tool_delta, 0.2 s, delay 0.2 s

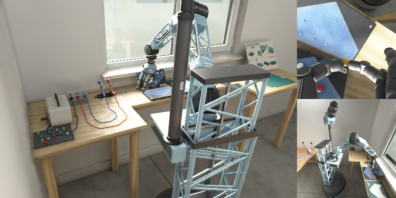R 24 699 1601, -4 100 -5, -62 -6 -79, 8, tips 0 -18 158, 30 98 175, 0 13 160, -30 98 175. Base. Camera 773, 1 46 89, 100 -3 0

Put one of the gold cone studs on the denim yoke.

R498506522500500500492t500505497i500500500m500493496r500500500 B500500500
